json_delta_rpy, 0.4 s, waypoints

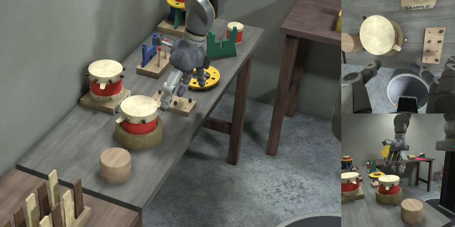R 592 -12 125, 21 15 -97, -13 -98 -18, 78, tips 0 -58 176, 30 123 158, 0 43 174, -30 125 157. Camera 208 1260 1021, 24 -78 -58, -95 -32 3

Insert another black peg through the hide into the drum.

{"arm": {"position": {"x": -6.1, "y": -62.0, "z": -41.2}, "rotation": {"roll": -3.5, "pitch": 2.2, "yaw": 6.8}, "grip": 0.30, "thumb": {"thumb_x": 0.0, "thumb_y": 17.0, "thumb_z": -10.9}, "index": {"index_x": 0.0, "index_y": 1.6, "index_z": -1.1}, "middle": {"middle_x": 0.0, "middle_y": -18.2, "middle_z": -13.9}, "ring": {"ring_x": 0.0, "ring_y": 0.0, "ring_z": 0.2}}}
